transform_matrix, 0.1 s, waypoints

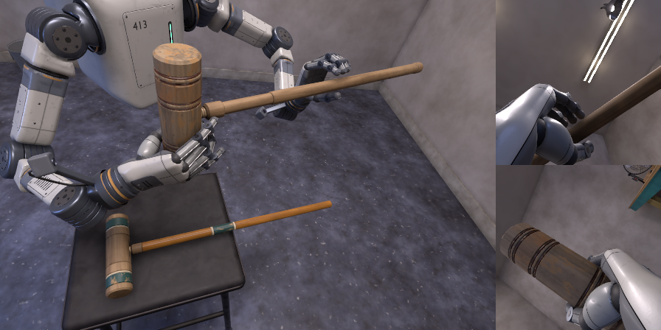R 393 -138 967, -29 90 32, 95 22 22, 35, tips 15 27 123, 20 95 127, 3 59 124, -12 74 122, -29 103 103. L 506 163 982, 88 -30 37, 35 -11 -93, 34, tips 15 -22 125, 21 -71 126, 4 -71 125, -13 -72 121, -27 -74 110. Camera 671 -355 1245, -38 56 -73, 75 66 12
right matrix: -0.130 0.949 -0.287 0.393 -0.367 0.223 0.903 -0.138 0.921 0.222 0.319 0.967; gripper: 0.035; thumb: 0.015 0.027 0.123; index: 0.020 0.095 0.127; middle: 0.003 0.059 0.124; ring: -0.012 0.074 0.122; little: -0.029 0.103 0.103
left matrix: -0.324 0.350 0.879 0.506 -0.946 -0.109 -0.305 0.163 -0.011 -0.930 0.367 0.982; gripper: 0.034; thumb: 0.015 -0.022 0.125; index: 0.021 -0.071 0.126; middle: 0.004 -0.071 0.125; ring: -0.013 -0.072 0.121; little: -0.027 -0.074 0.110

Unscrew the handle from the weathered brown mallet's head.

right matrix: -0.138 0.946 -0.294 0.392 -0.379 0.224 0.898 -0.138 0.915 0.235 0.327 0.968; gripper: 0.021; thumb: 0.014 0.043 0.119; index: 0.022 0.088 0.128; middle: 0.005 0.049 0.121; little: -0.028 0.103 0.103
left matrix: -0.323 0.351 0.879 0.506 -0.946 -0.109 -0.304 0.163 -0.011 -0.930 0.367 0.982; gripper: 0.028; thumb: 0.015 -0.028 0.125; index: 0.021 -0.065 0.126; middle: 0.004 -0.067 0.125; ring: -0.013 -0.068 0.121; little: -0.028 -0.070 0.110
